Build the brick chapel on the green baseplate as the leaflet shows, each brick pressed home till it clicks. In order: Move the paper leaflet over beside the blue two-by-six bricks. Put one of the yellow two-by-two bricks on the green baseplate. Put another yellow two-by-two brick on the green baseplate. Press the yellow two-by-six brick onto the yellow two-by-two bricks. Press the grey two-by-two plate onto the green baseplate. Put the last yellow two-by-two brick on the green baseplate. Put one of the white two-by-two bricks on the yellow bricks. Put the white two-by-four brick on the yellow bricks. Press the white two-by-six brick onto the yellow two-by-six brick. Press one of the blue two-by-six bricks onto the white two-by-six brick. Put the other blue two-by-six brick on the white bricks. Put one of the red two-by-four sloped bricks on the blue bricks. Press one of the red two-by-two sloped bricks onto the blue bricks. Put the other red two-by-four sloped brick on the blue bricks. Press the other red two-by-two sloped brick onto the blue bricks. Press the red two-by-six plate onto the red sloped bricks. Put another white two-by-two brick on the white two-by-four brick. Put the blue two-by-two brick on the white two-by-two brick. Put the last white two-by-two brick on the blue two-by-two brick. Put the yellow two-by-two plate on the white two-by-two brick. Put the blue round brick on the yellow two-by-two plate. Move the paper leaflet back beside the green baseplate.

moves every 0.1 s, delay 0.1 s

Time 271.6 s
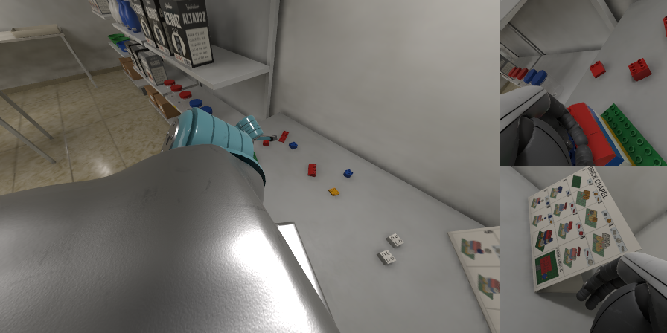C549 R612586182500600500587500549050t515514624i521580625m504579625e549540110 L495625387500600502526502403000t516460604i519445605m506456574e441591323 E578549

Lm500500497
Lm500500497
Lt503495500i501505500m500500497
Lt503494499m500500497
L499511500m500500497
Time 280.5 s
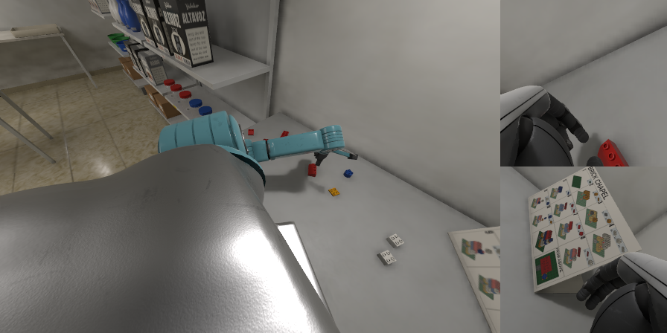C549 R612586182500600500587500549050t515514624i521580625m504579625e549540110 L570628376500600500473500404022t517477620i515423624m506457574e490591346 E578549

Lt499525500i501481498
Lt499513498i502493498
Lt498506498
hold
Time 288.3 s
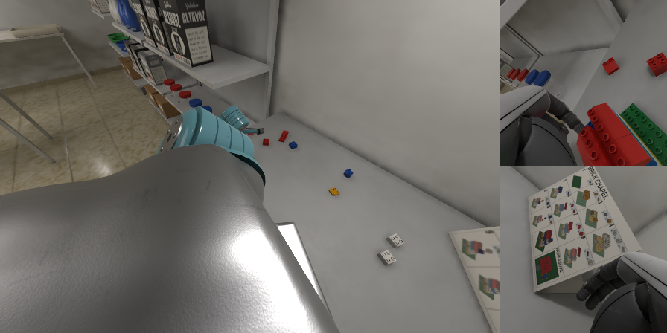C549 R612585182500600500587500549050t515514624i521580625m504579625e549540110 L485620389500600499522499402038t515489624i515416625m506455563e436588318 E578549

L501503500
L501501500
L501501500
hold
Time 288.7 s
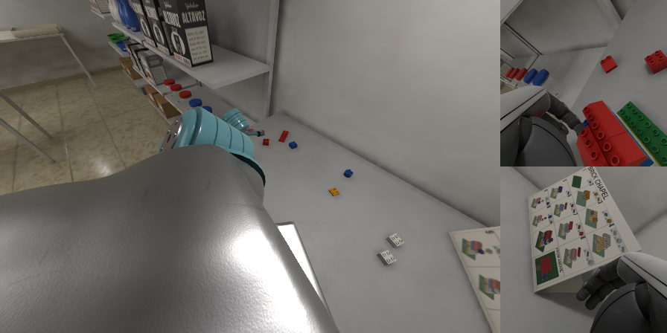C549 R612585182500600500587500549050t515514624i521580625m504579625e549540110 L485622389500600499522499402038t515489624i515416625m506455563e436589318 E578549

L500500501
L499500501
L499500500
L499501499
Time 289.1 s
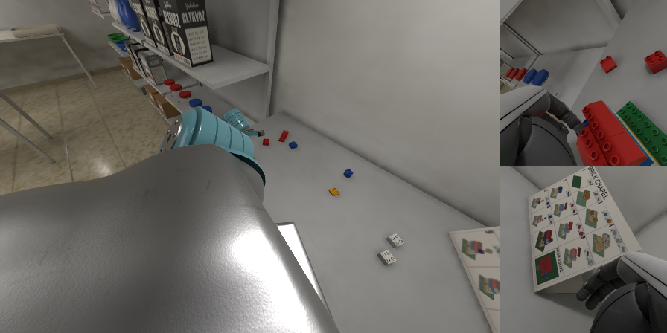C549 R612585182500600500587500549050t515514624i521580625m504579625e549540110 L485622389500600499522499402038t515489624i515416625m506455563e436589318 E578549

hold
L500501499
L501501499t500481497
hold
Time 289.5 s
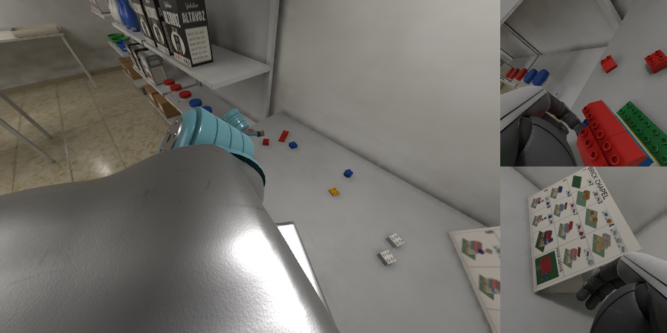C549 R612585182500600500587500549050t515514624i521580625m504579625e549540110 L485622389500600499522499402038t515489624i515416625m506455563e436589317 E578549

hold
L500500501
hold
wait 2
L500503500t501472495i503528495m500500501
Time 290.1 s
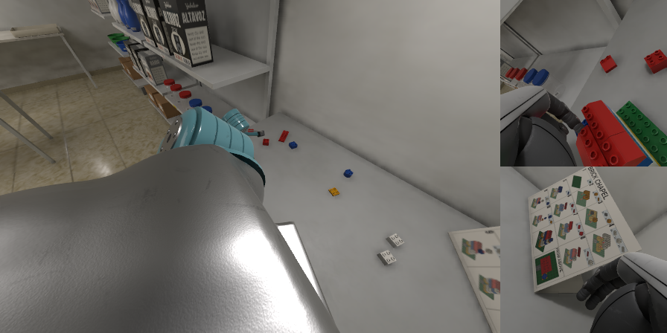C549 R612585182500600500587500549050t515514624i521580625m504579625e549540110 L485622389500600499522499402038t515489624i515416625m506455563e436589318 E578549

L500505500t502463492i504537492
L499506499t502463491i504537491
L499508499t503461491i505538491m500500499
L499510499t503462490i505538491
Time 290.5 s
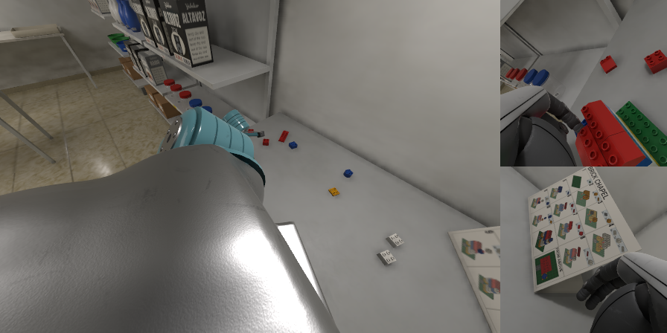C549 R612585182500600500587500549050t515514624i521580625m504579625e549540110 L485622389500600500522500402037t514488624i514416625m506455564e436589318 E578549

L499512498
L499514498
L499515498
L499513498
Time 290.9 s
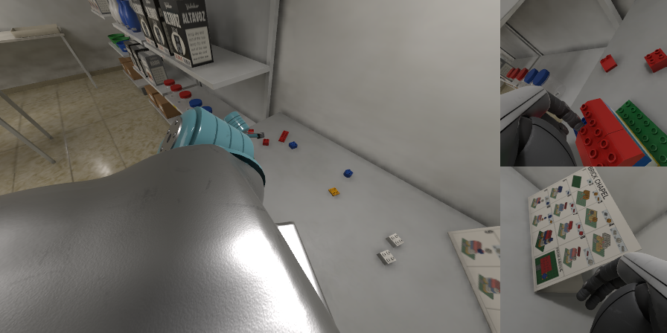C549 R612586182500600500587500549050t515514624i521580625m504579625e549540110 L485623389501600501522501403037t515488624i516416625m506455562e436590317 E578549

hold
L499510499
L500506500
L500503500e498497501
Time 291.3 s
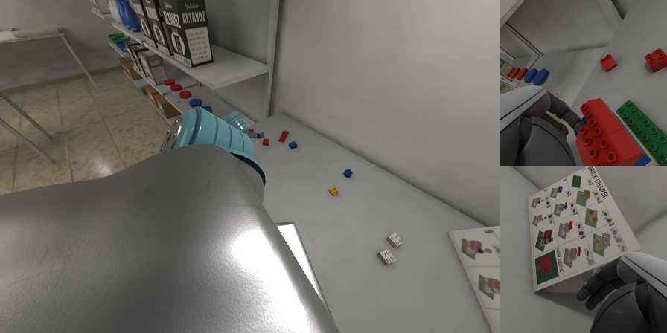C549 R612586182500600500587500549050t515514624i521580625m504579625e549540110 L485623389501600500522500403037t515487624i516416625m506455562e436590317 E578549

L500500500
hold
L501501500500501500500
hold
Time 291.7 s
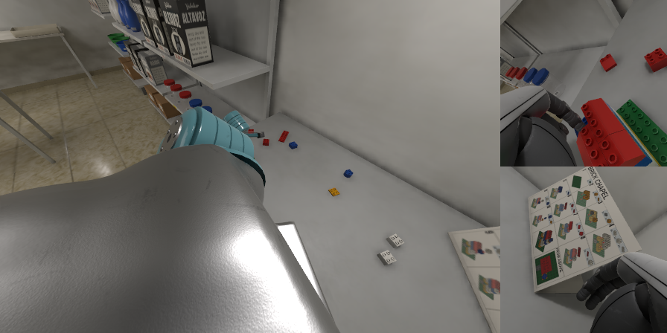C549 R612586182500600500587500549050t515514624i521580625m504579625e549540110 L485623389500600500522500403037t515488624i517416625m506455562e436589317 E578549

hold
Lt502471494i501529494
L500500500t501490499i500510499
Lt500501500i500499500
Lt500501500i501499500
Lt500502500i501499500
Lt500502500i500499500
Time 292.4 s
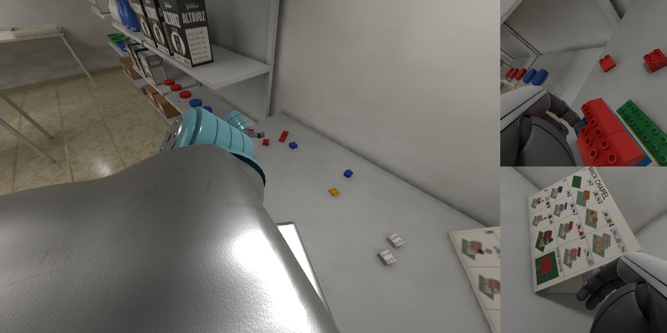C549 R612586182500600500587500549050t515514624i521580625m504579625e549540110 L485623388500600500522500402041t515490624i517413625m506455562e436589317 E578549

Lt500506500i500495501m500500502
Lt500511500i499489500m500501506
Lt500508500i499492500m500501508
Lt500504500i498498499m500501507
Li499503500m500500506
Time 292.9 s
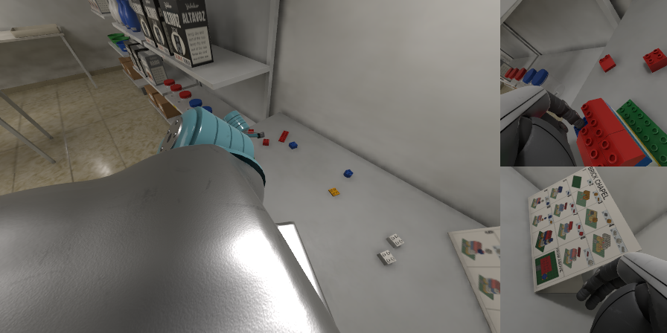C549 R612586182500600500587500549050t515514624i521580625m504579625e549540110 L485623388500600500522499402054t515499624i516404626m506456568e436589317 E578549

hold
Lt500499500
Lm500500501
L500499501
L500494500
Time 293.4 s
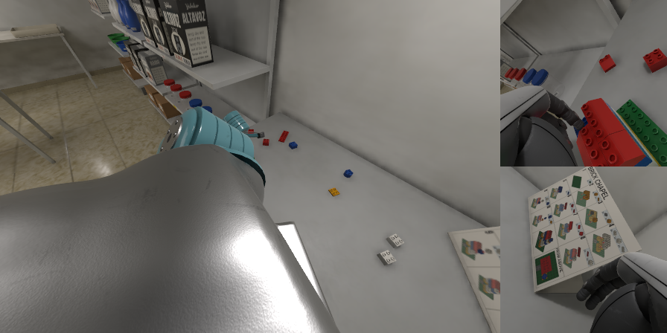C549 R612586182500600500587500549050t515514624i521580625m504579625e549540110 L485623389500600500522499402052t515499624i515407626m506457574e436589317 E578549

L500488500
L499479501500499500500
L498471503500497500500
L496470507500491500500
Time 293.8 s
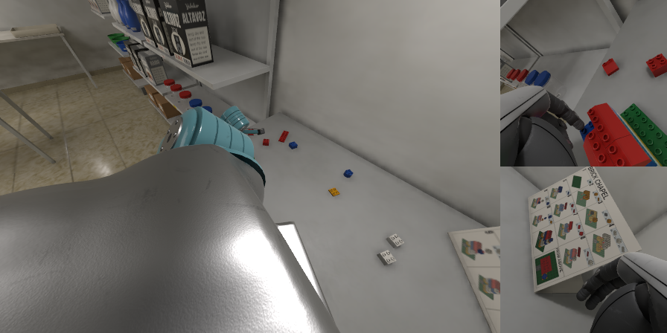C549 R612586182500600500587500549050t515514624i521580625m504579625e549540110 L485618389500600500522500402052t515499624i515407626m506457574e436588319 E578549

L495475512500485500500
L494486514500483500500e511496522
L493495515500483501500
L492501515500482501500
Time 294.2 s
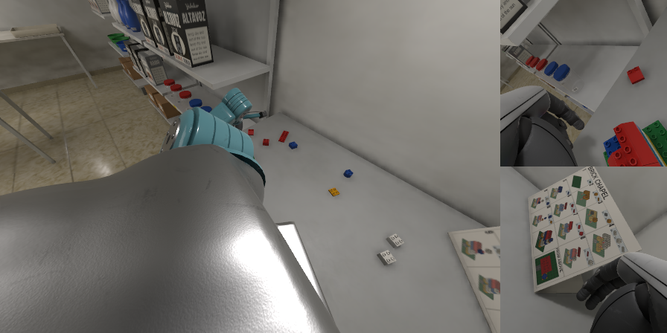C549 R612586182500600500587500549050t515514624i521580625m504579625e549540110 L483608394501600500542499409052t515499624i515407626m506457574e441586329 E578549

L493504515500482500500
L493505514500483500500
L493505514500483501500
L493505514500483501500
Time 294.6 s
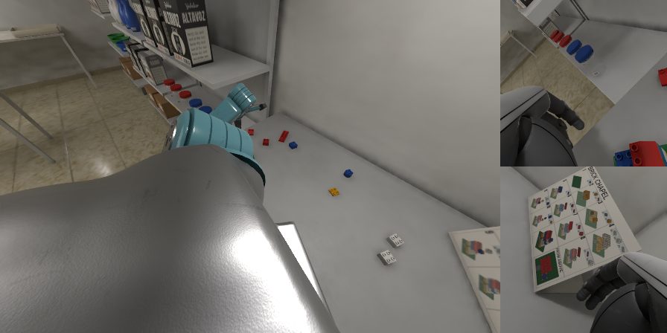C549 R612585182500600500587500549050t515514624i521580625m504579625e549540110 L479609400501600499564499423052t515499624i515407626m506457574e447587334 E578549

L493505515501483501500
L493505514501482500500e508492514
L493505514500482500500e499481518
L492505515500483500500e497476521
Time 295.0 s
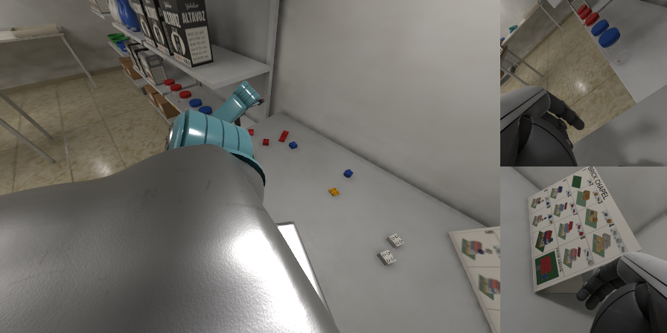C549 R612586182500600500587500549050t515514624i521580625m504579625e549540110 L477611405501600500580500440052t515499624i515407626m506457574e450586339 E578549

L492505515500483500500e500478519
L493505514501483500500e505481518
L493505514501483501500e509485516
L493506514500483500500e513490515
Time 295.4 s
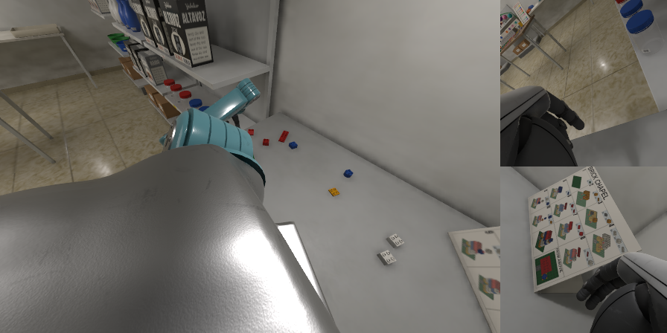C549 R612586182500600500587500549050t515514624i521580625m504579625e549540110 L474614412501600500593500462052t515499624i515407626m506457574e450577347 E578549

L493507515500483500500e516493514
L493512515500483500500
L493517514501483500500
L495525511501486500500
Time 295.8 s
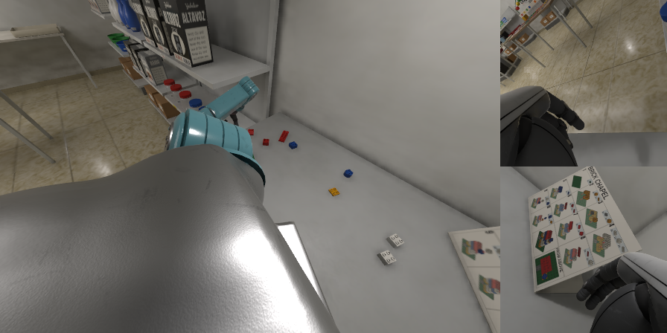C549 R612585182500600500587500549050t515514624i521580625m504579625e549540110 L470617418500600500599500487052t515499624i515407626m506457574e457573353 E578549

L496529508500490501500
L498526505500495501500
L500518502501498500500
L500510500
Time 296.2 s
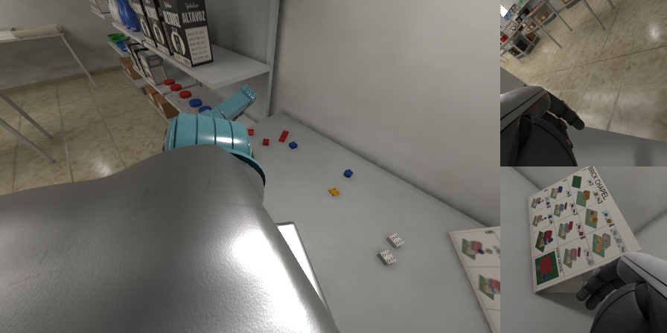C549 R612585182500600500587500549050t515514624i521580625m504579625e549540109 L469628421500600500600500503052t515499624i515407626m506457574e465574356 E578549

hold
hold
hold
B503503498
